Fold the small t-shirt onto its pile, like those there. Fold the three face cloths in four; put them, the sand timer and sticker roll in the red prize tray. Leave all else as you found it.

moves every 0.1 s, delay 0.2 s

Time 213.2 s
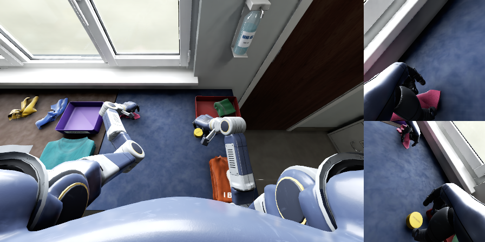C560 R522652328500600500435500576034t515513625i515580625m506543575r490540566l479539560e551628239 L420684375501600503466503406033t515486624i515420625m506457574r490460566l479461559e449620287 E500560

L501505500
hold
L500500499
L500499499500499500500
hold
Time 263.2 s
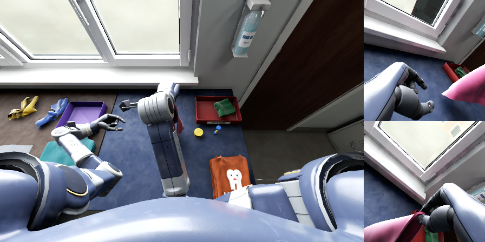C560 R485604340509596525499475597000t514540624i516553626m506545563r490543556l478542551e499606241 L420650336591541491491500400015t515474625i515432625m506456574r491460566l479461560e430625268 E500560

R501500500500501500500 L502499498e507498512
R502500501500502500500 L503498496500499500500e507501502
R503499502500503500500 L505497494500497500500e508504492
R504499503500505500500 L509497492500494500500
R505499504500507500500 L512496490500493500500
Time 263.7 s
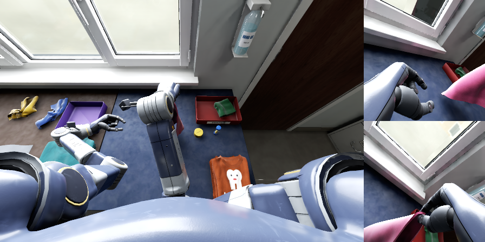C560 R486604341510596525501475597000t514540624i516553626m506545563r490543556l478542551e499606241 L420649335591541493492500400015t515474625i515432625m506456574r491460566l479461560e434625273 E500560

R507499506500509500500 L515496487500491500500
R508499508500510500500 L517495486501490499500
R508499508500510500500 L518495487501489499500
R507499508500510500500 L518496488500489500500
R507500508500511500500i510456470 L518496488500489500500
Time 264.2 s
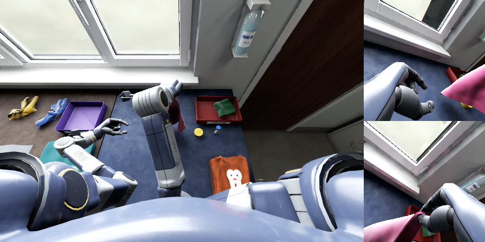C560 R488604345514596523516475596000t514541624i516553626m506545563r490543556l478542551e496603244 L427647330591541507508500400015t515474625i515432625m506457574r491460566l479461560e445628260 E500560

R507500508500511500500 L519497490500489499500
R508499508500510500500 L519498492500489499500
R508499508500510500500 L519498493501489500500
R508499509500511500500 L520498495501489500500
R507499509500511500500e497496515 L520499496500489499500
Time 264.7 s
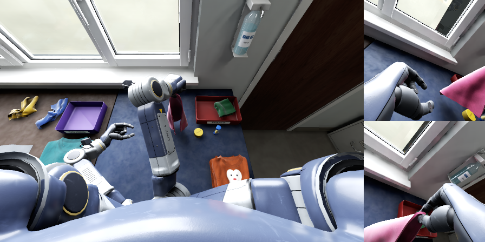C560 R492604350518597519535476591000t514541624i516553626m506545563r490543556l478542551e492600249 L437646326587541526529500404015t515474625i515432625m506456574r491460566l479461560e455627238 E500560

R507499508501510500500 L521499497500489499500
R508500508500510500500 L521500497500488500500e511482466
R507500508500510500500 L521500497501488500500e508480466
R507499508500510500500 L522500496501489500500e507481470
R507499508500511500500 L521499497500489500500e507481474
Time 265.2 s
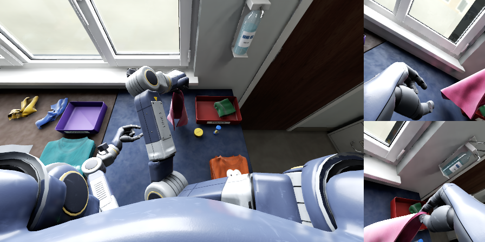C560 R496604355522596515552476582000t512544623i516553626m506545563r490543556l478542551e490597256 L447646325580541544549500413015t515474625i515432625m506456574r491460566l479461560e463620218 E500560

R508499508500511500500t509538476 L521499498500489500500e508482478
R507499508500509500500 L519500498500491500500e507485483
R506499506501507500500 L516500498500492500500e504488487
R504499503501505500500e497493505 L512499498500494500500e500491490
R503500501500503500500e496492502 L508500498500496500500e498494493
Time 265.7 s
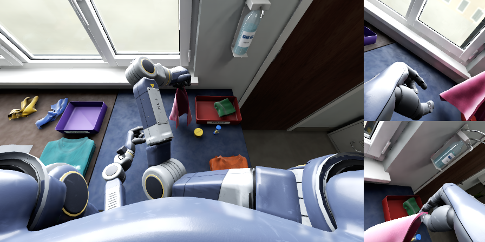C560 R499604360524596511566475571000t512545623i517553626m506545563r490543556l478542551e488592265 L457646325570541559564500423015t515474625i515432625m506456574r491460566l479461560e466610205 E500560

L504500498e498497496
R501500499500501500500
hold
hold
R501499499
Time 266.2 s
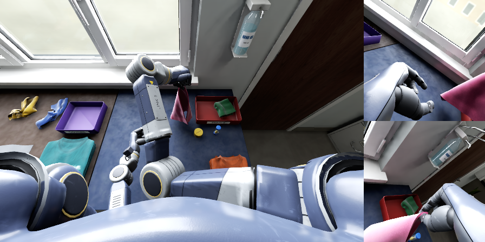C560 R500604361525596510570475567000t511545623i517553626m506545563r490543556l478542551e488590266 L460646325567540562568499427015t515474625i515432625m506456574r491460566l479461560e466607202 E500560

L501499499
R501498499
hold
hold
hold
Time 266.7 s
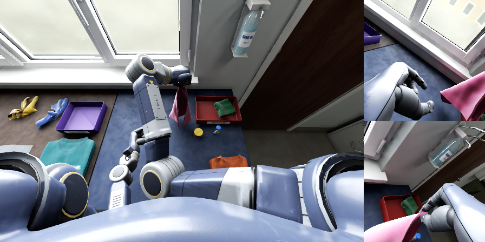C560 R500604361525596510570475567000t511545623i517553626m506545563r490543556l478542551e487590266 L460646325567541562568499427015t515474625i515432625m506456574r491460566l479461560e466607202 E500560

hold
hold
hold
hold
hold
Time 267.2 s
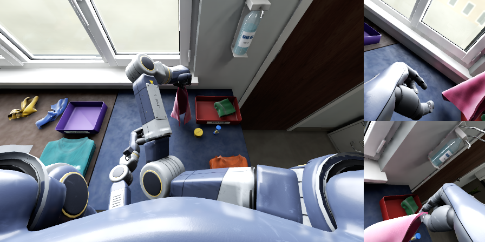C560 R500604361525596510570475567000t511545623i517553626m506545563r490543556l478542551e487589266 L460646325567541562568499427015t515474625i515432625m506456574r491460566l479461560e466607202 E500560

hold
hold
hold
hold
Ri510455469
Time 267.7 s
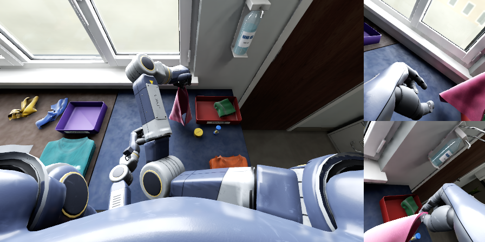C560 R500604361525596510570475567000t511545623i517553626m506545563r490543556l478542551e487589266 L460646325567541562568499427015t515474625i515432625m506456574r491460566l479461560e466607202 E500560

hold
hold
hold
hold
hold
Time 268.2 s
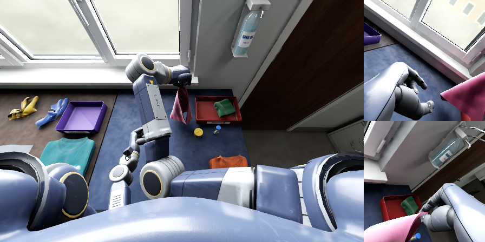C560 R500604361525596510570475567000t511545623i517553626m506545563r490543556l478542551e487590266 L460646325567541562568499427015t515474625i515432625m506456574r491460566l479461560e466607202 E500560

hold
hold
hold
hold
hold
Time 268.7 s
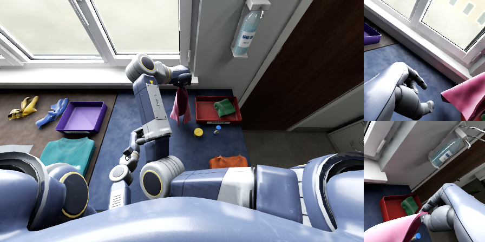C560 R500604361525596510570475567000t511545623i517553626m506545563r490543556l478542551e487589266 L460646325567541562568499427015t515474625i515432625m506456574r491460566l479461560e466607202 E500560

hold
hold
hold
hold
hold
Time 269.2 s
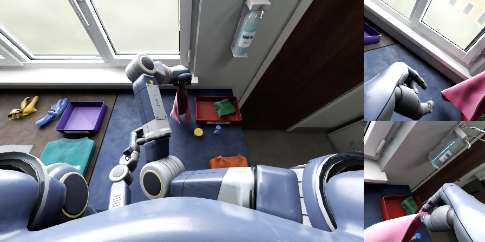C560 R500604361525596510570475567000t511545623i517553626m506545563r490543556l478542551e487589266 L460646325567541562568499427015t515474625i515432625m506456574r491460566l479461560e466607202 E500560

hold
hold
Ri510455469
hold
hold
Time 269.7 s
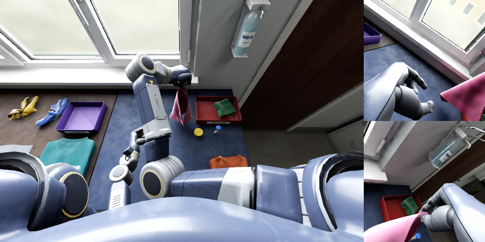C560 R500604361525596510570475567000t511545623i517553626m506545563r490543556l478542551e487589266 L460646325567541562568499427015t515474625i515432625m506456574r491460566l479461560e466607202 E500560

hold
hold
hold
hold
hold
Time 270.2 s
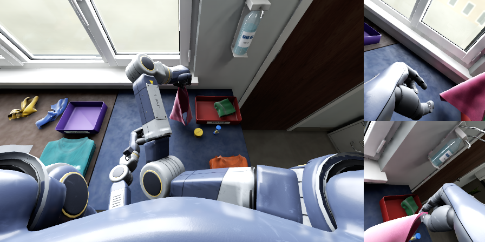C560 R500604361525596510570475567000t511545623i517553626m506545563r490543556l478542551e487589266 L460646325567541562568499427015t515474625i515432625m506456574r491460566l479461560e466607202 E500560

hold
hold
hold
hold
hold
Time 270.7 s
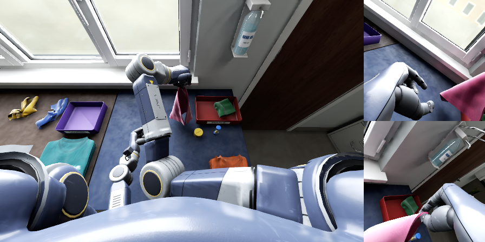C560 R500604361525596510570475567000t511545623i517553626m506545563r490543556l478542551e487589266 L460646325567541562568499427015t515474625i515432625m506456574r491460566l479461560e466607202 E500560

hold
hold
hold
hold
hold
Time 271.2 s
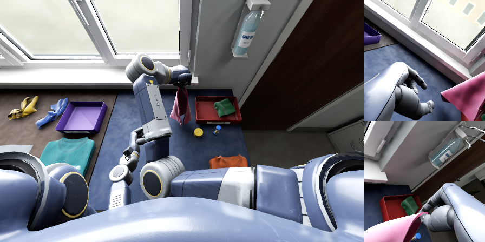C560 R500604361525596510570475567000t511545623i517553626m506545563r490543556l478542551e487589266 L460646325567541562568499427015t515474625i515432625m506456574r491460566l479461560e466607202 E500560

hold
Ri510455469
hold
hold
hold
